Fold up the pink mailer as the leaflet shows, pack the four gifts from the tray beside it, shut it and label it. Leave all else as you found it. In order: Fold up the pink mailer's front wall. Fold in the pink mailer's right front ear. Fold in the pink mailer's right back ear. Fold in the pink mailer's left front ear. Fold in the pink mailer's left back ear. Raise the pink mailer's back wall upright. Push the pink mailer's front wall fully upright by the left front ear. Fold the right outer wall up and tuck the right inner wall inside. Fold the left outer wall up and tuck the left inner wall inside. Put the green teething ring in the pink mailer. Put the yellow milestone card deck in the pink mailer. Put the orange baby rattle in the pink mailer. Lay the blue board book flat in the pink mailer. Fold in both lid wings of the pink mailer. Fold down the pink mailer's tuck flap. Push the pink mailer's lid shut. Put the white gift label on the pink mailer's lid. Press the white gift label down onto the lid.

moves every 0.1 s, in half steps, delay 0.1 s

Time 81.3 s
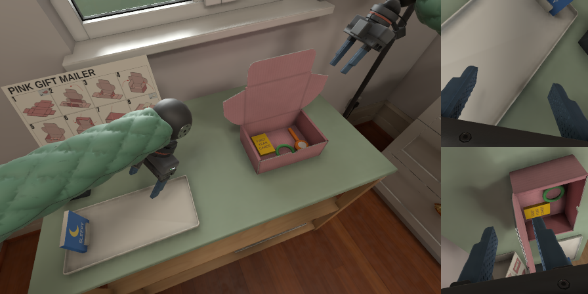C554 R584591388453587483528496404040e679573294 L437619306446578470431479570089e400543221

L386504427466534518512e468500452
L387504428466534518500e467504450
L391504433469534518506e468504449
L409504443474528515500e476502456
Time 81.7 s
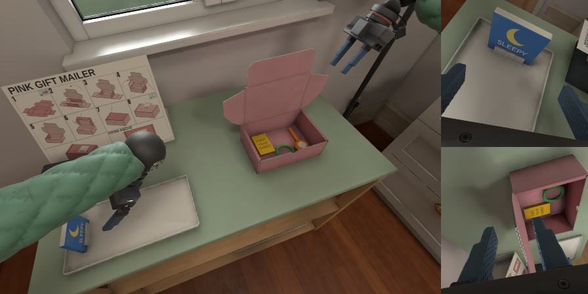C554 R584591387453587483528496404040e679573294 L413621291429563468454492588110e391542207

L437502460481520511500e485504474
L467500479e496504493
L490498492497504502500
hold
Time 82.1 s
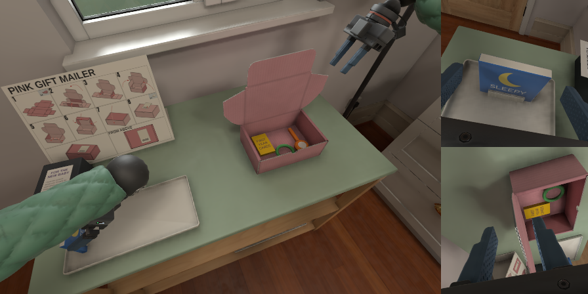C554 R584591387453587483528496404040e679573294 L401622284422555471465500594110e387542197

hold
hold
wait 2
L503496498
hold
